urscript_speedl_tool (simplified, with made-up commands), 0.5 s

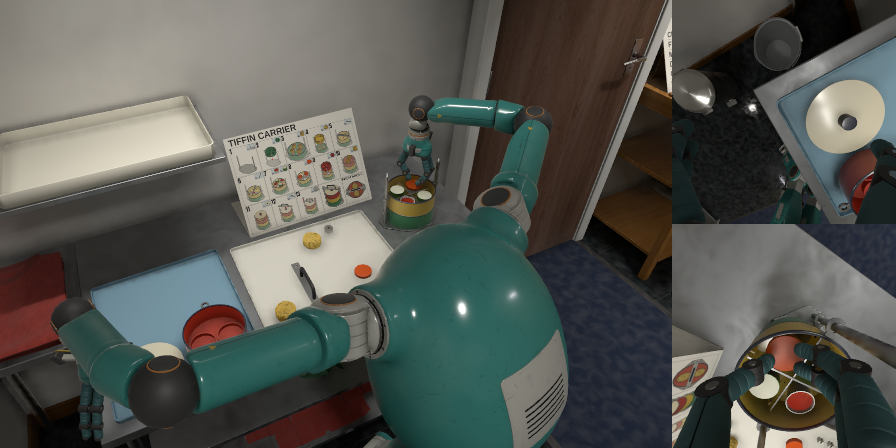R 231 926 1305, 0 100 -1, 85 0 -52, 19, tips 0 -18 145, 12 19 146, -12 18 146. L -460 934 579, 0 100 1, 8 -1 100, 126, tips 0 96 131, 12 -95 133, -12 -95 133. Base. Camera 1844, -1 65 76, 100 1 0

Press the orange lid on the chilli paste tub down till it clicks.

right: speedl(in_tool([0.000, -0.001, 0.036, 0.00, 0.00, 0.00]), a=5)
right: rq_move(209)
right: set_thumb([0.000, 0.000, 0.000])
right: set_index([0.000, -0.002, 0.000])
right: set_middle([0.000, -0.002, 0.000])
left: speedl(in_tool([0.000, 0.000, 0.000, 0.00, 0.00, 0.00]), a=5)
left: rq_move(0)
left: set_thumb([0.000, 0.000, 0.000])
left: set_index([0.000, 0.000, 0.000])
left: set_middle([0.000, 0.000, 0.000])
set_base([0.000, 0.000, 0.000])
